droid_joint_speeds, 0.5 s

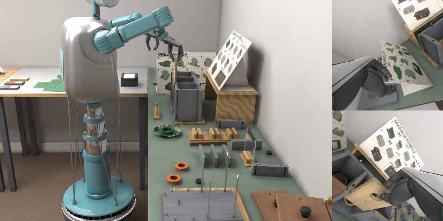R joints 120 18 -110 111 73 -95 109, 470 -104 317, 2 -20 -98, 93 -36 10, 6, tips 16 34 125, 25 54 126, 7 56 125. L joints 68 70 -52 125 61 -82 50, 459 308 302, 0 0 -100, -100 0 0, 22, tips 15 -28 125, 21 -65 126, 4 -65 126. Torso joints 381. Base. Camera -278 -2000 788, 32 88 -36, 94 -34 2

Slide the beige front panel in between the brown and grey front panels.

[-0.32, -0.10, -0.25, -0.02, -0.34, 0.13, 0.26, 1.00, 0.001, 0.000, -0.002, -0.001, -0.002, -0.002, -0.001, 0.001, 0.002, -0.01, 0.00, 0.00, 0.00, 0.00, 0.01, 0.00, 0.77, 0.000, 0.000, 0.000, 0.000, 0.000, 0.000, 0.000, 0.000, 0.000, 0.002, 0.000, 0.000, 0.000]
